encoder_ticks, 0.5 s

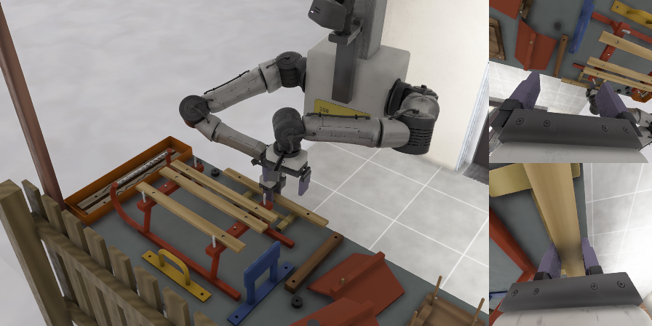R joints 71 42 -114 135 -127 76 18, 286 -156 53, 0 0 -100, -99 14 0, 35. L joints 110 16 -95 70 108 -97 54, 599 63 436, 0 0 -100, 0 -100 0, 94. Torso joints 334. Base. Camera 1506 543 1298, -65 -44 -62, -55 84 -2
2859,2530,750,3581,604,2911,2253,35,3302,2228,970,2841,3276,939,2665,94,334,0,0,2048

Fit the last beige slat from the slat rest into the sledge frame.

2929,2567,780,3616,690,2927,2214,24,3303,2227,971,2839,3277,938,2664,94,333,0,0,2048
